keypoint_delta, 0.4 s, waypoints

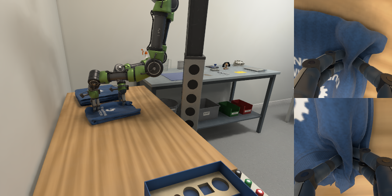R -173 460 1106, -1 100 1, -37 -1 93, 7, tips 0 -8 143, 12 17 146, -12 16 146. L -339 458 1006, 0 100 0, -56 0 83, 10, tips 0 23 145, 12 -4 147, -12 -4 146. Base. Camera 1284, 0 35 94, 100 0 0

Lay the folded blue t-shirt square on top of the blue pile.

R500494501498501507503501494t500518491i500484494m500484494 L500495501506499491494499508t500477491i500519490m500517492 B500500500
